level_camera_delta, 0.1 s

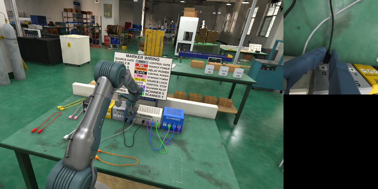R -68 635 943, -24 97 5, -95 -24 21, 14. Base. Camera 1481, 3 41 91, 100 -8 0

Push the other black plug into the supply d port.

R501500505500500500486 B500500500
